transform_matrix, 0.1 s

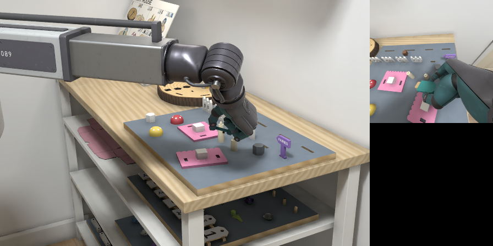R 562 -376 88, -15 67 -73, 90 -22 -38, 10, tips 16 24 122, 15 66 123, 7 32 70, -8 29 64, -17 31 57. Base. Camera 16 -1266 505, 42 83 -36, 89 -46 -3
matrix: 0.412 0.899 -0.148 0.562 0.713 -0.217 0.666 -0.376 0.567 -0.380 -0.731 0.088; gripper: 0.010; thumb: 0.016 0.024 0.122; index: 0.015 0.066 0.123; middle: 0.007 0.032 0.070; ring: -0.008 0.029 0.064; little: -0.017 0.031 0.057
base: 0.000 0.000 0.000

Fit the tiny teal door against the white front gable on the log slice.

matrix: 0.520 0.834 -0.188 0.573 0.726 -0.314 0.612 -0.376 0.451 -0.454 -0.768 0.091; gripper: 0.000; thumb: 0.016 0.036 0.118; index: 0.017 0.052 0.120; ring: -0.008 0.029 0.063
